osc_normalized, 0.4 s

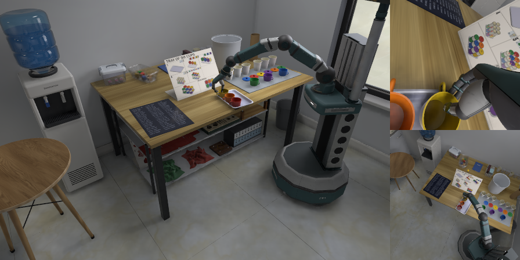R 724 -170 792, -17 2 -99, 96 -23 -17, 18, tips 15 30 124, 21 63 125, 4 63 125. Base. Camera 919 1622 1678, 0 -83 -56, -100 3 -4

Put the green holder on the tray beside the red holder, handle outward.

[-0.049, -0.019, 0.320, -0.024, 0.044, 0.070, 0.63, 0.000, 0.000, 0.000, 0.000, 0.000, 0.000, 0.000, 0.000, 0.000, 0.000, 0.000, 0.000]
